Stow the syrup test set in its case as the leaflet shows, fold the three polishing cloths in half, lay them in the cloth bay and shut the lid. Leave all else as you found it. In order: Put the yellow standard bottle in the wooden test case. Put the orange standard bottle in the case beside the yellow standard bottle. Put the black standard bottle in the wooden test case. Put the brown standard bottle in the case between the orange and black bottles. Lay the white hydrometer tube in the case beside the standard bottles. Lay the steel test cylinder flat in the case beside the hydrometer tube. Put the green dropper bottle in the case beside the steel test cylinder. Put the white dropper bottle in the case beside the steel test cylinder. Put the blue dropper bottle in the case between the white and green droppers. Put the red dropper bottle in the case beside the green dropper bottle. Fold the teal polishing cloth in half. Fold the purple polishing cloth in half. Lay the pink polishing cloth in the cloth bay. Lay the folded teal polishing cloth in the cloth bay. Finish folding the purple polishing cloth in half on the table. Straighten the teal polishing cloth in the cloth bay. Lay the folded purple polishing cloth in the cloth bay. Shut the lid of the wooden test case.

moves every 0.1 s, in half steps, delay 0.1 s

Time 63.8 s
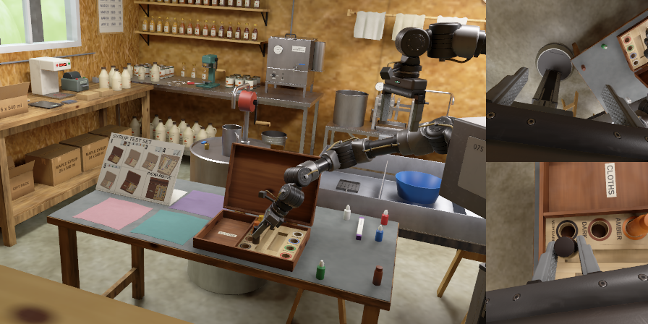C518 R524705649444582510518500598029e609629684 L609566552500600500462500593110e682510528

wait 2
R494500500
R488502502
R478504502
R472506506
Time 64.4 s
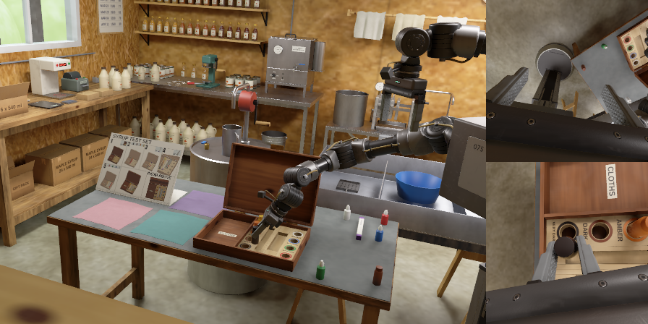C518 R523705649444582510518501598029e609630683 L609566552500600500462500593110e682510528

R468508506
R468508506
R474506504
R484508502
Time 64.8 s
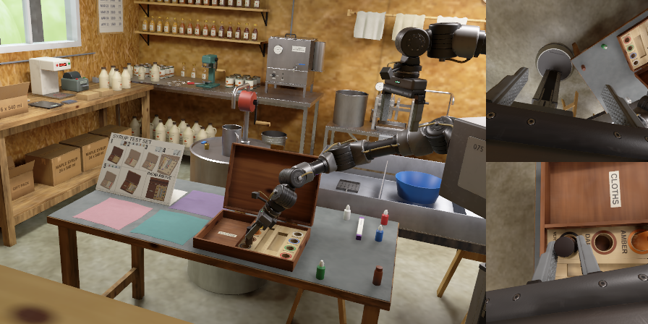C518 R517707651444582510518501598029e606630679 L609566552500600500462500593110e682510528

R494508500
R498510500
R500512500
R502516500
